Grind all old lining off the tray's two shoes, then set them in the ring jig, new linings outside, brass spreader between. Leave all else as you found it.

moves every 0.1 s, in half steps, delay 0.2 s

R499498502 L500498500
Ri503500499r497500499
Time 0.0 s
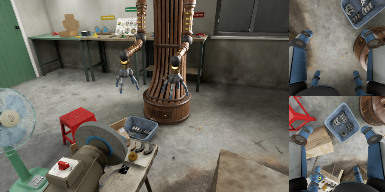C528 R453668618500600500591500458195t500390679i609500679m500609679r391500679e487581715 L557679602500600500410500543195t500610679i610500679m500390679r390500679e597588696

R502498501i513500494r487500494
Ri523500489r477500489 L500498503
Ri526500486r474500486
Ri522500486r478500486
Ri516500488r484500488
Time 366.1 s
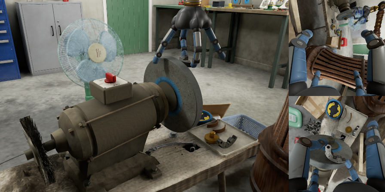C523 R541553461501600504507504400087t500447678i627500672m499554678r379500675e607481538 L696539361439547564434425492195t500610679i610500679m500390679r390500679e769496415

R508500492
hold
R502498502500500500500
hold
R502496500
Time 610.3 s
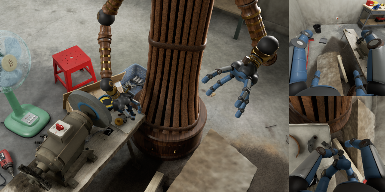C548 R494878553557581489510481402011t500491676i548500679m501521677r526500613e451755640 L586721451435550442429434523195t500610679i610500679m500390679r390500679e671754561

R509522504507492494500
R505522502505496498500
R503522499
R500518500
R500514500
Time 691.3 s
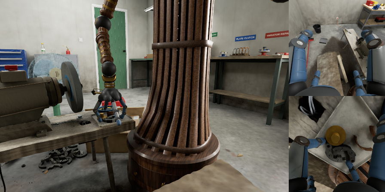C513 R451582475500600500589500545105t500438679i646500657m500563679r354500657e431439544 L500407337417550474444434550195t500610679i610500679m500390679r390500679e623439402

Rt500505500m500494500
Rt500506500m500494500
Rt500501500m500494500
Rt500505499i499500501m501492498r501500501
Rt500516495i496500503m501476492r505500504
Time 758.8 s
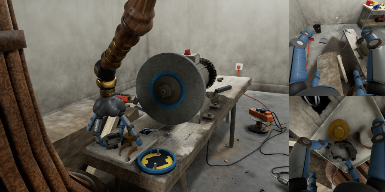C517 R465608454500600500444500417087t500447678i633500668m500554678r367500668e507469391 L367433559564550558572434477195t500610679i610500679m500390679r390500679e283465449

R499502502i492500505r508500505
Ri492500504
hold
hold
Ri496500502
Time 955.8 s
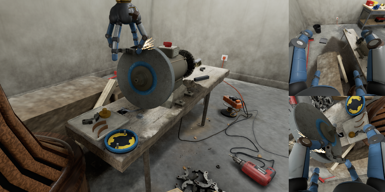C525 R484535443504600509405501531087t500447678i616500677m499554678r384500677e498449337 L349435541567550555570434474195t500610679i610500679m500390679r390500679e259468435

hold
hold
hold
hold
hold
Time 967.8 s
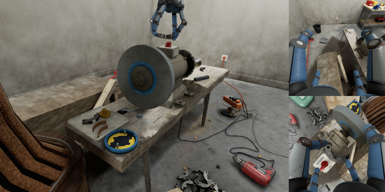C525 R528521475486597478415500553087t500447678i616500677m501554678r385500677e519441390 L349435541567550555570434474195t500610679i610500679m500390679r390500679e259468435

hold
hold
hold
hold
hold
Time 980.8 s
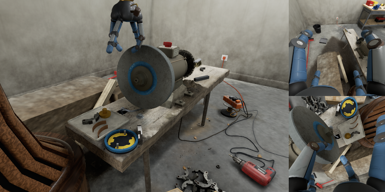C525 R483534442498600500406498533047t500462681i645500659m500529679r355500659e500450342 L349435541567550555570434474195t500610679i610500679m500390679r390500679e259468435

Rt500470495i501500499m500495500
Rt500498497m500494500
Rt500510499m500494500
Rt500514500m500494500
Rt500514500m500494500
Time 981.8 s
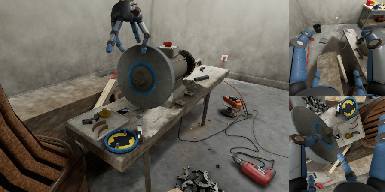C525 R483534442498600500406498533069t500425679i646500657m500513680r355500658e500450342 L349435541567550555570434474195t500610679i610500679m500390679r390500679e259468435

Rt500505500m500495500
Rt500505500
Rt500505500
Rt500505500
Rt500505500
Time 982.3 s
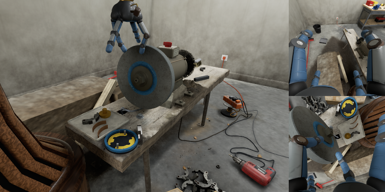C525 R483534442498600500406498533054t500433679i646500657m500506679r355500658e500450342 L349435541567550555570434474195t500610679i610500679m500390679r390500679e259468435

Rt500505500
Rt500505500
Rt500505500
Rt500505500
Rt500505500
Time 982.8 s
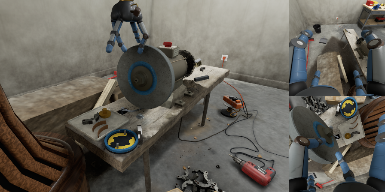C525 R483534442498600500406498533047t500440679i646500657m500506679r355500658e500450342 L349435541567550555570434474195t500610679i610500679m500390679r390500679e259468435

Rt500506500
Rt500506500
Rt500506500
Rt500506500
Rt500506500
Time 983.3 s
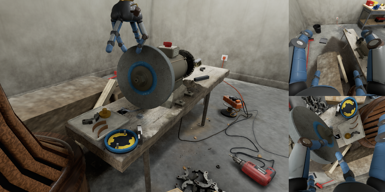C525 R483534442498600500406498533038t500448679i646500657m500506679r355500658e500450342 L349435541567550555570434474195t500610679i610500679m500390679r390500679e259468435

Rt500506500
Rt500506500
Rt500506500
Rt500506500
Rt500506500
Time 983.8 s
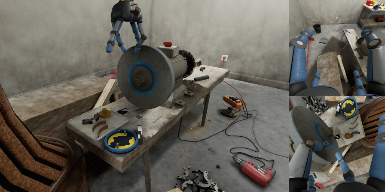C525 R483534442498600500406498533029t500457679i646500657m500506679r355500658e500450342 L349435541567550555570434474195t500610679i610500679m500390679r390500679e259468435

Rt500506500
Rt500506500
Rt500506500
Rt500506500
Rt500506500
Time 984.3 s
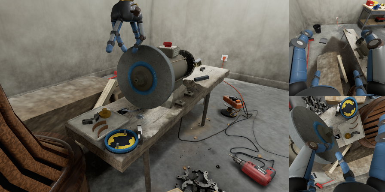C525 R483534442498600500406498533020t500467679i646500657m500506679r355500658e500450342 L349435541567550555570434474195t500610679i610500679m500390679r390500679e259468435

Rt500506500
Rt500506500
Rt500506500
Rt500506500
Rt500506500
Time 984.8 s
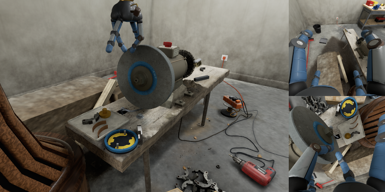C525 R483534442498600500406498533010t500476679i646500657m500506679r355500658e500450342 L349435541567550555570434474195t500610679i610500679m500390679r390500679e259468435

Rt500506500
Rt500506500
Rt500506500
Rt500506500
Rt500506499
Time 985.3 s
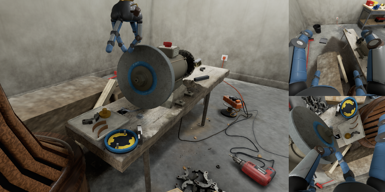C525 R483534442498600500406498533001t500485679i646500657m500506679r355500658e500450342 L349435541567550555570434474195t500610679i610500679m500390679r390500679e259468435

Rt500506499
Rt500505497i499500501m500493496
Rt500512493i493500506m500482489r507500506
Rt500505497m500491495
Rt500503498i492500506m500495497r508500506
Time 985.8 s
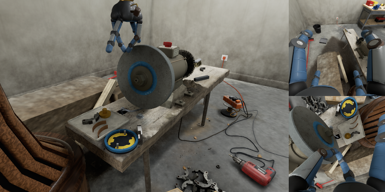C525 R483534442498600500406498533000t500491679i645500659m500506679r355500659e500450342 L349435541567550555570434474195t500610679i610500679m500390679r390500679e259468435

Rt500502498i492500506m500496497r508500506
Ri492500506m500496497r507500505
Ri493500505r507500504
Ri496500503r504500502
Rm500496498
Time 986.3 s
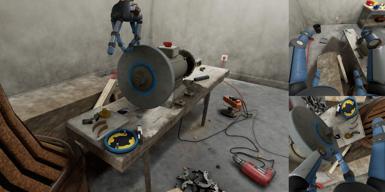C525 R483534442498600500406498533000t500490678i633500668m500506678r368500668e500450342 L349435541567550555570434474195t500610679i610500679m500390679r390500679e259468435

Rt500502499r499500500
hold
Ri500500499
hold
Ri501500499
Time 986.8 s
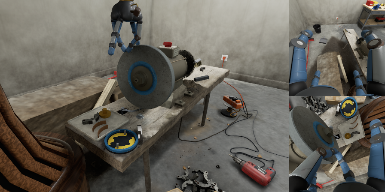C525 R483534442498600500406498533000t500490678i631500669m500506679r368500669e500450342 L349435541567550555570434474195t500610679i610500679m500390679r390500679e259468435

hold
hold
Rm500497498
hold
hold
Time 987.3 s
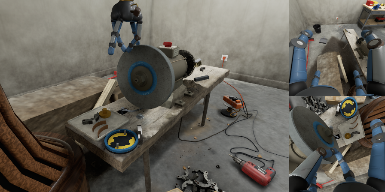C525 R483534442498600500406498533000t500490678i632500668m500506679r369500669e500450342 L349435541567550555570434474195t500610679i610500679m500390679r390500679e259468435

hold
hold
hold
hold
hold
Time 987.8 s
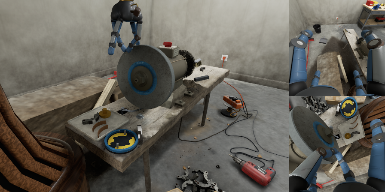C525 R483534442498600500406498533000t500490678i632500668m500506678r369500669e500450342 L349435541567550555570434474195t500610679i610500679m500390679r390500679e259468435

hold
hold
hold
R489476489500502500500t500502499
R479454470500508500500t500495500i504500498m500504500r496500497
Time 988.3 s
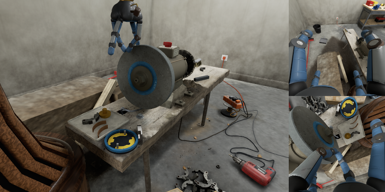C525 R483534442498600500406498533000t500490678i632500668m500506678r369500669e500450342 L349435541567550555570434474195t500610679i610500679m500390679r390500679e259468435

R463464440499530497500t500484501i510500493m500518501r490500492
R447484417499552497500t500480501i513500490m500527503r486500489
R440494406499562497500t500481500m500524501e432478394
R439496403498564499500e429468395
R455508412497568501500t500496500
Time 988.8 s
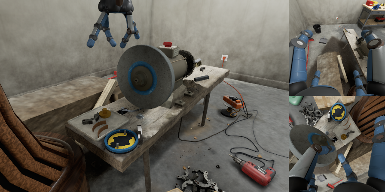C525 R471526421500600501426499567041t500469679i644500659m500530680r355500659e489447323 L348435541567550555570434474195t500610679i610500679m500390679r390500679e259468435

R476520424497576501500i501500499
R499534437497580501500
R516544453498580499500t500501500m500499500
R531552465498582499500m500499500
R540556470497582501500e402522492
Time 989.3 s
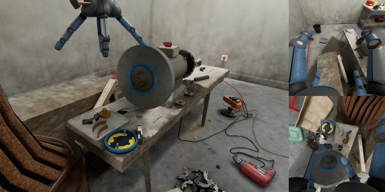C525 R468532404500600501482499598047t500467679i646500658m500533679r354500658e460446303 L348435541567550555570434474195t500610679i610500679m500390679r390500679e259468435

R543558474500582500500e409524503
R543558472498582499500
R543558472498582499500
R543556474501582498500
R543558474501582498500
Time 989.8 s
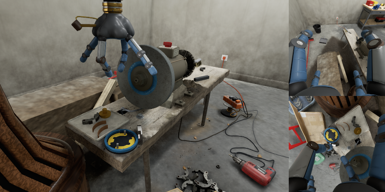C525 R480548396499600500558501582045t500467679i646500658m500533679r354500658e434456307 L349435541567550555570434474195t500610679i610500679m500390679r390500679e259468436

R544564474498582499500
R542574480498572499500
R534582490499554497500e481536553
R525588503499532497500
R516588513499512497500
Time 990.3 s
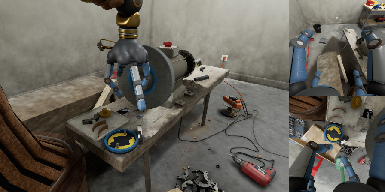C525 R491566390499600500597501525045t500467679i646500658m500533679r354500658e419467322 L349435541567550555570434474195t500610679i610500679m500390679r390500679e259468436

R512588518
R510588519
R508566514
R502530507
hold
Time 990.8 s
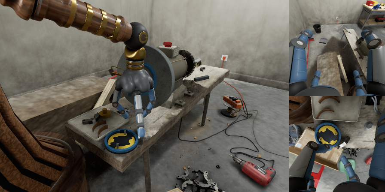C525 R495589393499600500598501520045t500467679i646500658m500533679r354500658e423474334 L349435541567550555570434474195t500610679i610500679m500390679r390500679e259468436

hold
hold
hold
hold
hold
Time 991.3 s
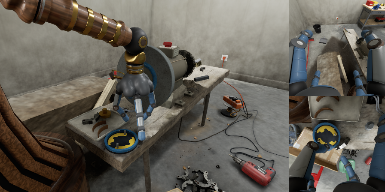C525 R495590393500600500598500520045t500467679i646500658m500533679r354500658e423474334 L349435541567550555570434474195t500610679i610500679m500390679r390500679e259468436

hold
hold
hold
hold
hold
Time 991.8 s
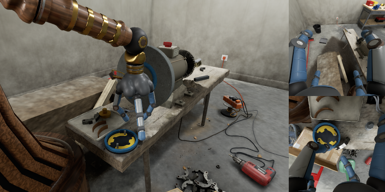C525 R495590393500600500598500520045t500467679i646500658m500533679r354500658e423474334 L349435541567550555570434474195t500610679i610500679m500390679r390500679e259468436

hold
hold
hold
hold
hold
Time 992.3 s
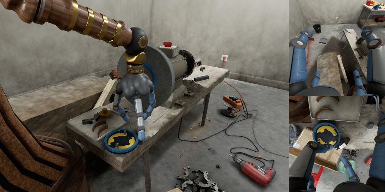C525 R495590393500600500598500520045t500467679i646500658m500533679r354500658e423474334 L349435541567550555570434474195t500610679i610500679m500390679r390500679e259468436

hold
hold
hold
hold
hold
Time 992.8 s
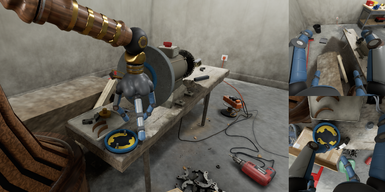C525 R495590393500600500598500520045t500467679i646500658m500533679r354500658e423474334 L349435541567550555570434474195t500610679i610500679m500390679r390500679e259468436

hold
hold
hold
hold
hold
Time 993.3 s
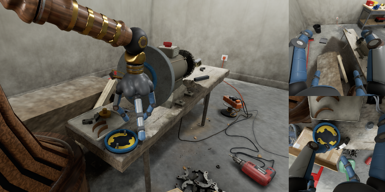C525 R495590393500600500598500520045t500467679i646500658m500533679r354500658e423474334 L349435541567550555570434474195t500610679i610500679m500390679r390500679e259468436

hold
R508520514500502500500
R514540525
R516548530
R514546525
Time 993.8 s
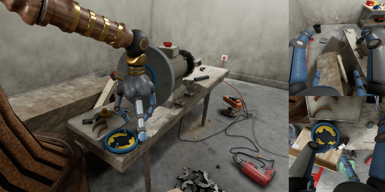C525 R497594396500600500598500519045t500467679i646500658m500533679r354500658e425476338 L348435541567550555570434474195t500610679i610500679m500390679r390500679e259468436

R509540516
R503534508
R499532502
R499530502
R499518502
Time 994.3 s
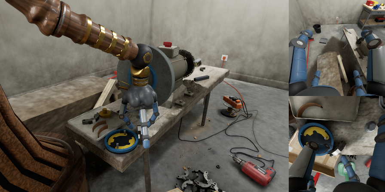C525 R499605400500600500598500519045t500467679i646500658m500533679r354500658e428479347 L349435541567550555570434474195t500610679i610500679m500390679r390500679e259468436

hold
hold
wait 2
Rt500503500m500497500
Rt500505500m500495500
Rt500505500m500495500
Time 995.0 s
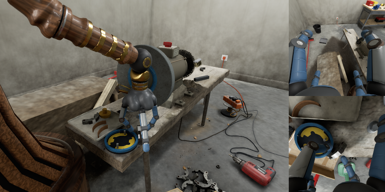C525 R499607400500600500598500519044t500468679i646500658m500532679r354500658e429480348 L349435541567550555570434474195t500610679i610500679m500390679r390500679e259468436

Rt500505500m500494500
Rt500505500m500494500
Rt500505500m500494500
Rt500505500m500494500
Rt500505500m500494500
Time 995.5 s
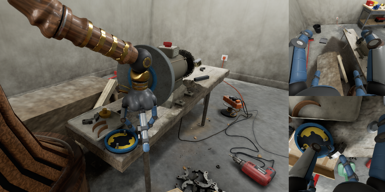C525 R499607400500600500598500519026t500477679i646500658m500523679r354500658e429480348 L349435541567550555570434474195t500610679i610500679m500390679r390500679e259468436

Rt500505500m500494500
Rt500505500m500494499
Rt500505500m500493499
R497502501t500505500m500499499
Rt500505497m500491495
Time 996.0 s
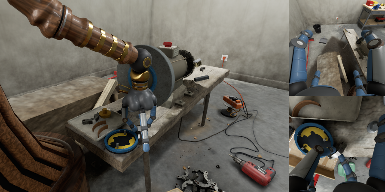C525 R499607400500600500598500519014t500483680i646500658m500517680r354500658e429480348 L349435541567550555570434474195t500610679i610500679m500390679r390500679e259468436

Rt500515490i494500505m500476484r506500505
Rt500523483i492500506m500463473r508500506
Rt500526482i492500506m500461471r508500506
Ri492500506r508500506
Rt500524483i492500506r508500506
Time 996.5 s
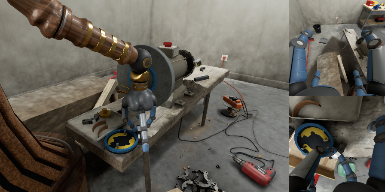C525 R499607400500600500598500519010t500486678i638500664m500515678r362500664e429480348 L349435541567550555570434474195t500610679i610500679m500390679r390500679e259468436

Ri492500505r508500505
Ri492500505r508500505
Ri492500505r508500505
Ri492500505r508500505
Ri491500505r509500505
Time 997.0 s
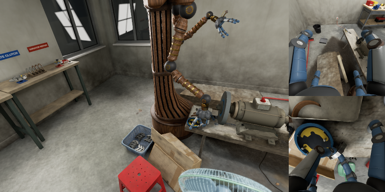C531 R610752506500600500535500406010t500486678i628500671m500515678r372500671e548625567 L725580677565550443485434426195t500610679i610500679m500390679r390500679e606613749

Ri491500504r509500504
hold
hold
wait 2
R502498501
R502484501
